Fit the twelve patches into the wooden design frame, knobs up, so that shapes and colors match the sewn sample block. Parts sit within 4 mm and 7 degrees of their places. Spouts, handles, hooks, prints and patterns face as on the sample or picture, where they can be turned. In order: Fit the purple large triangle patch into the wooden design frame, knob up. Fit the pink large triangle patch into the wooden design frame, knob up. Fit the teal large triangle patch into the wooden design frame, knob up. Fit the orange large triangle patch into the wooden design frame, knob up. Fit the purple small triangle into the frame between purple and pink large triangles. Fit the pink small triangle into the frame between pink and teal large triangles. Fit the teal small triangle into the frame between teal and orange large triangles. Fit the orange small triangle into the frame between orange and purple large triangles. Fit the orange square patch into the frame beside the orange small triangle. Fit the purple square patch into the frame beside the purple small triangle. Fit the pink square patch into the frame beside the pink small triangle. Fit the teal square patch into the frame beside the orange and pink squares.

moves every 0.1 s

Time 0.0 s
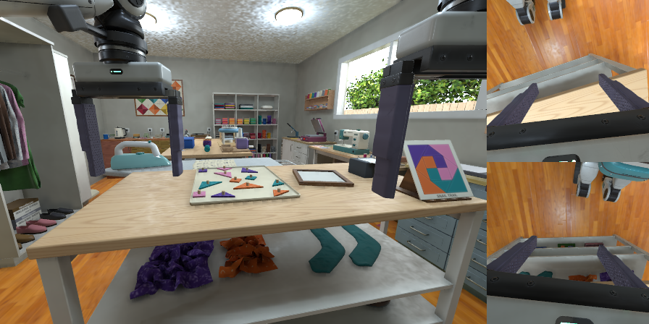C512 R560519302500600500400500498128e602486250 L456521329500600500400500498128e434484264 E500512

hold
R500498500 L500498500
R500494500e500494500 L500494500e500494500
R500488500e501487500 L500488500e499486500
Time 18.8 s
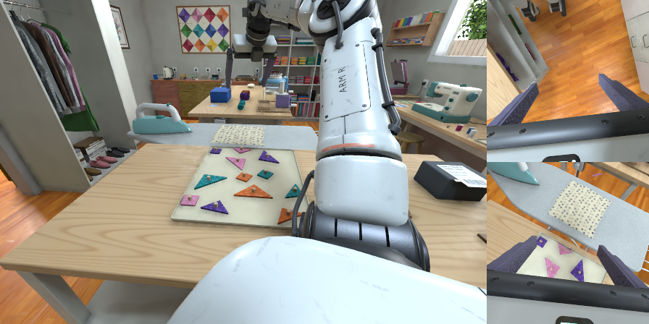C530 R503526444484582555596500527128e540489339 L388513222500600500464500407128e440477177 E432530

R517518498496512499460
R522527497495515499500
R525537496494518499460
R525543496494519500460
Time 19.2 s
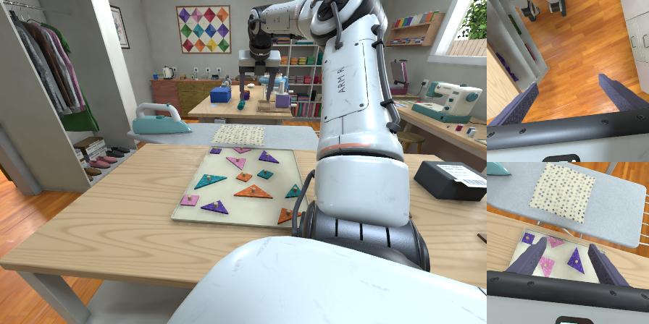C530 R513539443498586550600500503088e541489338 L388513222500600500464500407128e440477177 E432530

R523550496494517500460
R522554496495515500460
R518553497496513500460
R513546497497510500468
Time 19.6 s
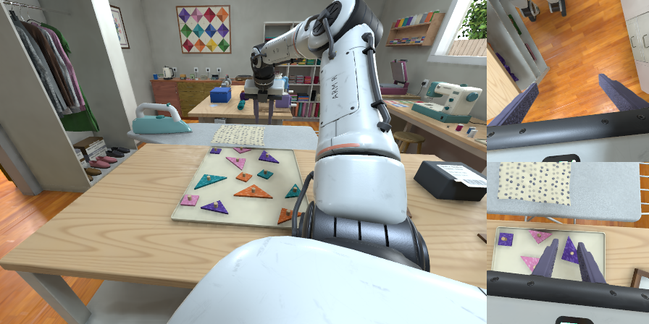C530 R522563441508590543598500481030e541492341 L388513222500600500464500407128e440477177 E432530

R509535498498507500500
R506523499499504500500
R503511499499502500500
R501503499
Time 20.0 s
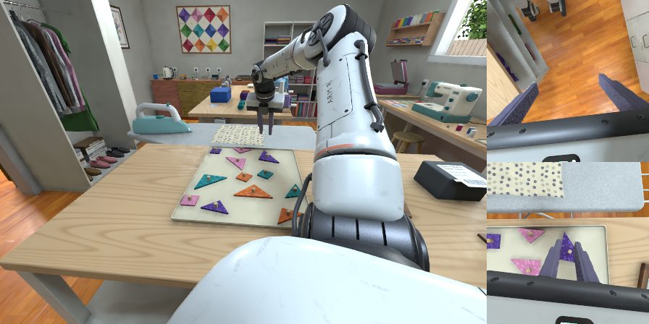C530 R524571441511590541597500475026e541495343 L388513222500600500464500407128e440477177 E432530

hold
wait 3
R501503499500501500500
R502508498500502500500
R504517497499503500500
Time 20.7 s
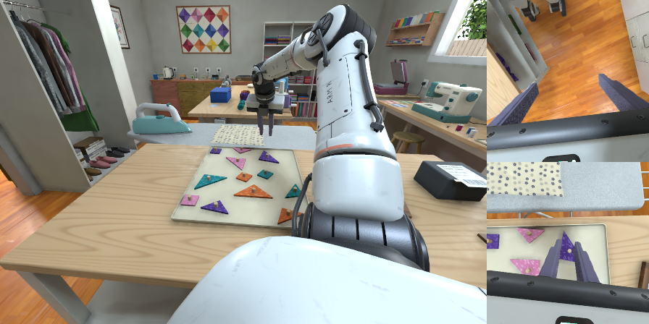C530 R524573440511590541597500474026e541495343 L388513222500600500464500407128e440477177 E432530

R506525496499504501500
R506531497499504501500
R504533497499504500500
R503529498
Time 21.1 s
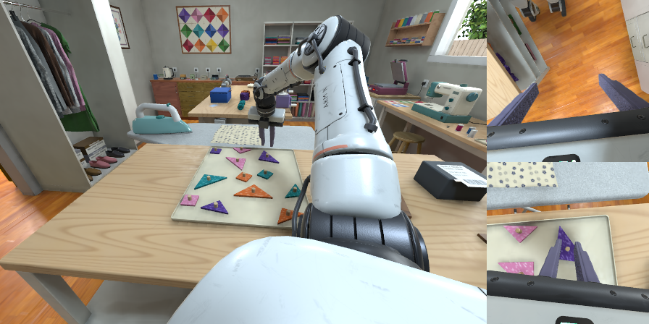C530 R527586439513591539595500468026e540498346 L388513222500600500464500407128e440477177 E432530

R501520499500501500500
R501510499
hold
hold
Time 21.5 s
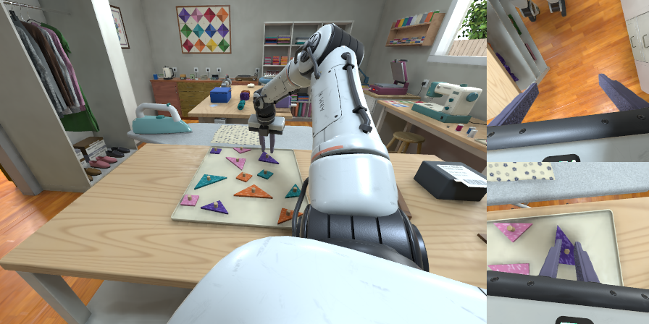C530 R527591438513591539594500467026e540500347 L388513222500600500464500407128e440477177 E432530

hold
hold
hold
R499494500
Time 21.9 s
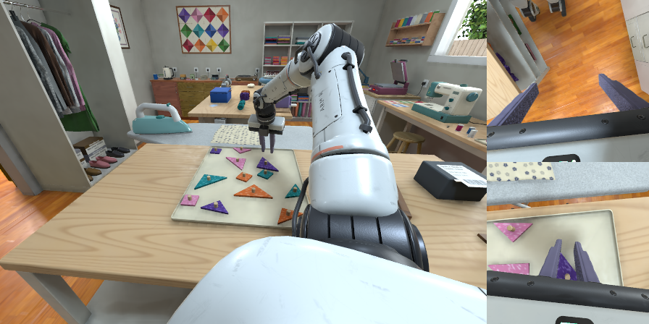C530 R527591438513591539594500467026e540500347 L388513222500600500464500407128e440477177 E432530

R499490499
R499493496497500501500
R499499492494500502500
R497505486490500503500
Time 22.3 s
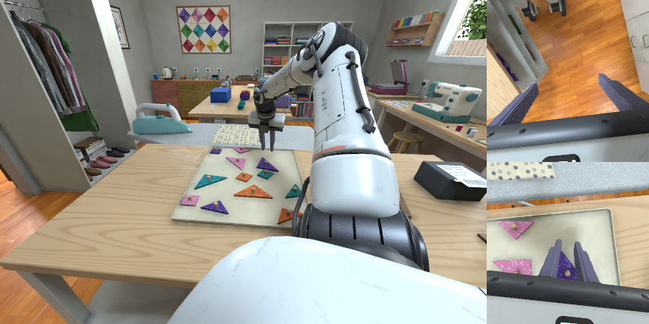C530 R527589437512593534594500467026e541500347 L388514222500600500464500407128e440477177 E432530

R495507482488499505500
R496508485490499504500
R498507490493500502500
R499504495
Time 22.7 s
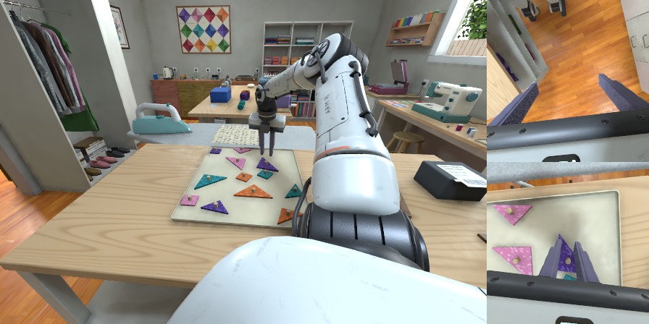C530 R525592430507598520595500468026e543504348 L388513222500600500464500407128e440477177 E432530

hold
hold
hold
R500495500
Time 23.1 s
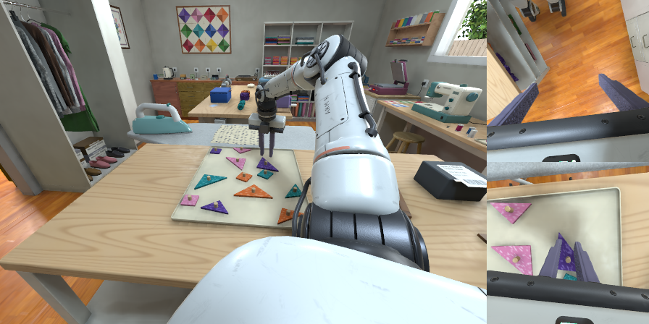C530 R525592430507598520595500467026e543504348 L388513222500600500464500407128e440477177 E432530

R500490499500500501500
R500492496497500502500
R499498491494500502500
R497505485491500503500
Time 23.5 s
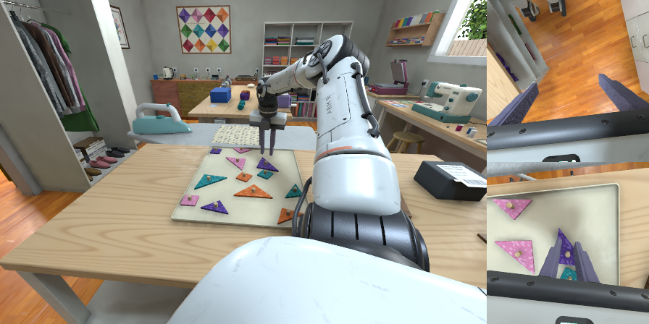C530 R525589427504599514595500467026e544504348 L388513222500600500464500407128e440477177 E432530

R496508481488500504500
R497508484490500504500
R498507489493500503500
R499504494
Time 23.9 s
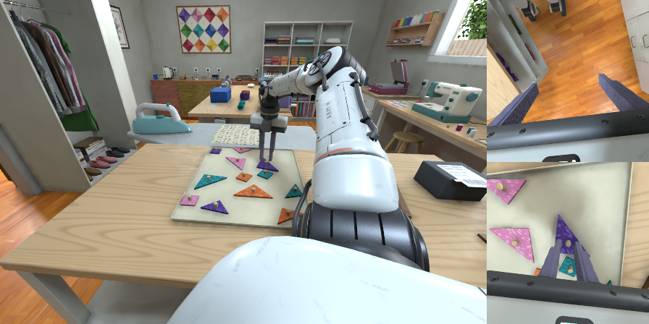C530 R524593421499600500595501467026e545508350 L388513222500600500464500407128e440477177 E432530

hold
hold
hold
R501508501
R501515501500500500481
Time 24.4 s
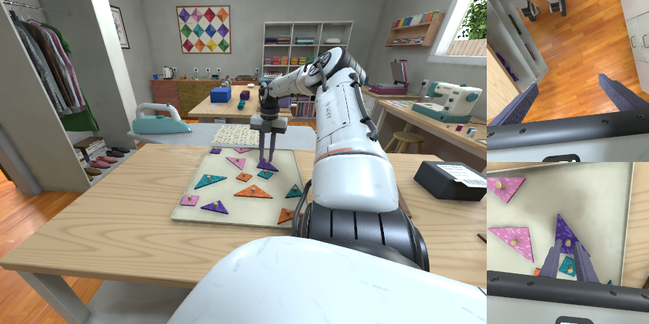C530 R524594421500600500595501467026e545509351 L388513222500600500464500407128e440477177 E432530

R501512501
R500505501
hold
hold
